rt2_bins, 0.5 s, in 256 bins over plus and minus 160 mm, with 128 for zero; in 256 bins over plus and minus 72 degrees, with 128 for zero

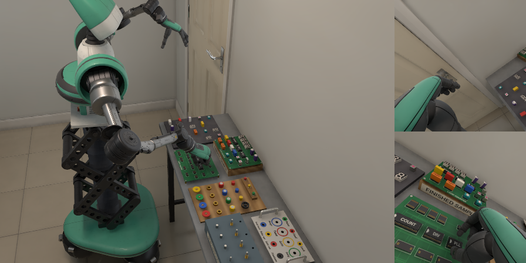R 409 -280 27, 3 11 -99, 100 -9 2, 12, tips 15 28 125, 15 65 126, 6 44 70, -10 41 63, -22 39 59. L 399 201 391, 0 0 -100, -100 0 0, 96, tips 15 12 123, 21 -106 124, 4 -106 125, -13 -107 122, -28 -104 102. Base. Camera 30 -1479 1119, 23 77 -59, 96 -27 2

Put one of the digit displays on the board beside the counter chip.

0 135 177 137 126 128 130 203 128 124 128 128 133 128 129 128 131 128 128 130 128 128 128 128 128 128 128 128 128 0 128 128 128 128 128 128 128 128 128 128 128 128 128 128 128 128 128 128
